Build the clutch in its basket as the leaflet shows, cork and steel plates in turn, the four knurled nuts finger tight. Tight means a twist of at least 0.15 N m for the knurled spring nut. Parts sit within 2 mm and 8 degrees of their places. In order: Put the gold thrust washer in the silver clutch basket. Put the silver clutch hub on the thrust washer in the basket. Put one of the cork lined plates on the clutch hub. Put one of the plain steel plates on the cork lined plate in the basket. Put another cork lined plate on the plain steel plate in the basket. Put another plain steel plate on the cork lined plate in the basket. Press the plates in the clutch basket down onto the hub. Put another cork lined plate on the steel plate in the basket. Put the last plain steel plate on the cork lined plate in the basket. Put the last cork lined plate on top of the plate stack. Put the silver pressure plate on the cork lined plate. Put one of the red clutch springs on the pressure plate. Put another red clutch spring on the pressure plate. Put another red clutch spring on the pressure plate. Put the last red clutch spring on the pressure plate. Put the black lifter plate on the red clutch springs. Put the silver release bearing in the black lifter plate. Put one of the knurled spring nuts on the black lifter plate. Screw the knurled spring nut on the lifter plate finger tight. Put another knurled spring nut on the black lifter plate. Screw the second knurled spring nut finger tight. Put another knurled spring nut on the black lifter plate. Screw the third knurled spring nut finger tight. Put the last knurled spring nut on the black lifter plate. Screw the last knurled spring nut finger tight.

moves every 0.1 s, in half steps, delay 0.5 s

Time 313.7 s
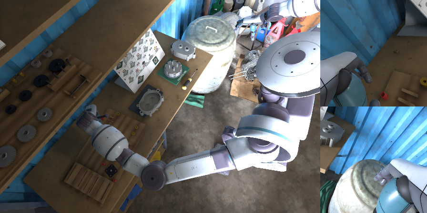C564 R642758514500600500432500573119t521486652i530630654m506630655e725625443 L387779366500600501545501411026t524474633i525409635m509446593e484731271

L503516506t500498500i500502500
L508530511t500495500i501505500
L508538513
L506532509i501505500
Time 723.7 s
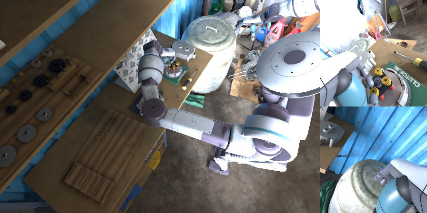C564 R642758514500600500432500573119t521486652i530630654m506630655e725625443 L505772463500600499428499431007t524461633i526422635m509446592e485707339

Re500500500 L502498498502446500500e507434503
L502498498500446502500e502478500
L502504498500446500500e495530495
L498502498500446502500e493552493
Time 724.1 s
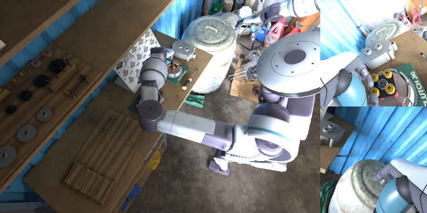C564 R642758514500600500432500573119t521486652i530630654m506630655e725625443 L504772462500600500470500405007t524461633i526422635m509446592e481693329

L498506498500446502500
L500508498500460502500
hold
hold
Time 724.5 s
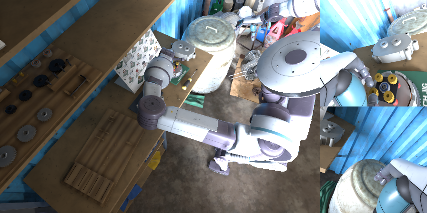C564 R642758514500600500432500573119t521486652i530630654m506630655e725626443 L505772462501600500504500400007t524461633i526422635m509446592e482682329

hold
L500500500
Lt500496500i500504501
Lt500495500
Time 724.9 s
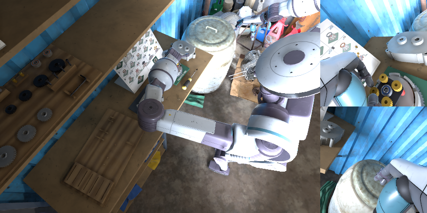C564 R641757514500600500432500573119t521486652i530630654m506630655e724625443 L504772462501600500538500407007t524461633i526422635m509446592e481690329

Lt500499500i501505500
Lt500498498i500503498
Li501503498m500500498
Lt501496498i501504498m500500497
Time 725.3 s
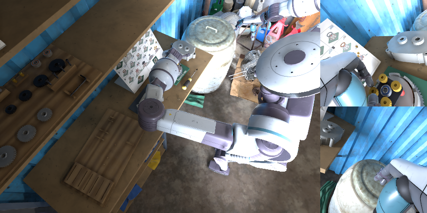C564 R642758514500600500432500573119t521486652i530630654m506630655e724625443 L504772462500600500539500408007t524461633i526422635m509446592e481690329

L500500500500516500500m500500496
L502500502500540500500
L502502502500556500500e501478494
L500502502500558500500m500500499
L500502502502556500500
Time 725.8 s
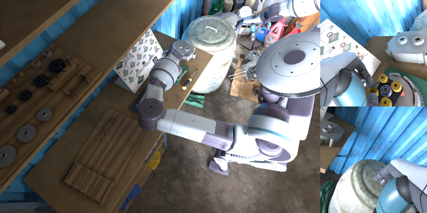C564 R642758514500600500432500573119t521486652i530630654m506630655e724625443 L504772462500600500539500408004t524460633i527425635m509446592e481690329

L500504502502556498500
L498502502500558498500t500496499i501505498m500500499e498564498
L498502502500560498500e501602506
L500502502500562498500t499494498i501506497m500500498e509626515
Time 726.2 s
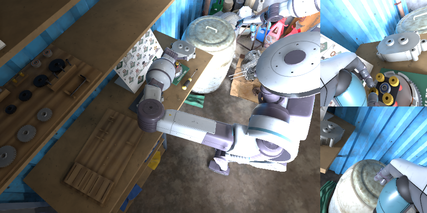C564 R642757514500600500432500573119t521486652i530630654m506630655e725625443 L505772462500600500511500401004t525459633i527424636m509446588e481688328

L498504500500564498500e520626529
L498504500498574500500t499492497i501507497m500500497e532604555
L500506502498586500500
L502506502498592500500t498491496i501508496m500500498
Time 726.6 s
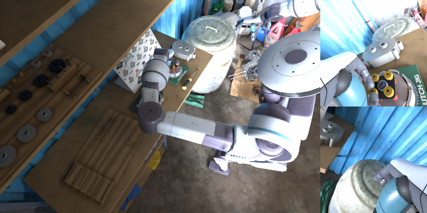C564 R642758514500600500432500573119t521486652i530630654m506630655e726626443 L505772462499600501476501403004t526459633i527425635m509446588e480694327

L503504504498582500500
L503504504498564500500t497490496i502510495m500499498
L501504504496536501500
L501504504496514501500
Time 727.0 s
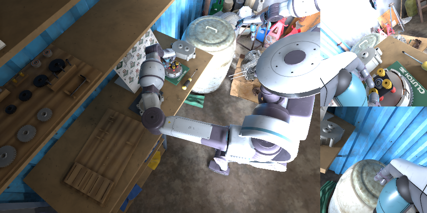C564 R642757514500600500432500573119t521486652i530630654m506630655e725625443 L505772463500600501429501430004t527460634i527425635m509446585e484717333

Lt495490495i502511494m500500498
hold
L501504504498504500500t495488495i502512494m500500498
L501504504498520500500e513488526
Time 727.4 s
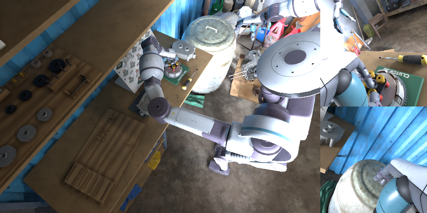C564 R642758514500600500432500573119t521486652i530630654m506630655e725625443 L505772463501600502404501471003t528459633i526425636m509445583e491721348

L501504504498530500500
L501504506498524500500
Li503513493m500500499
hold
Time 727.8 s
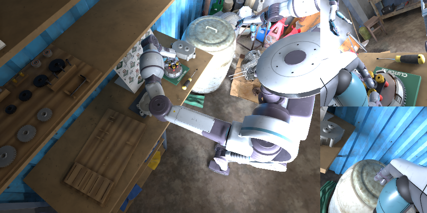C564 R642758514500600500432500573119t521486652i530630654m506630655e725625443 L505772463501600501403501477004t529459633i526425636m509445581e492720351

hold
Lt496492496i501509495
Lt499498499i500503499
Lt500501500i499500500
